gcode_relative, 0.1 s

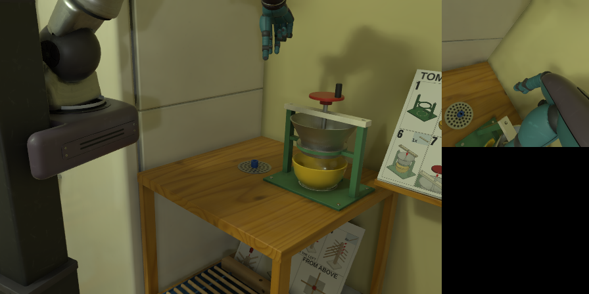R 537 -205 359, 4 0 -100, 97 24 3, 96, tips 15 -12 123, 23 102 126, 6 107 125, -10 40 66, -21 39 60. Base. Camera -482 -649 483, 82 47 -33, 50 -86 1

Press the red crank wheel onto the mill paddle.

M2
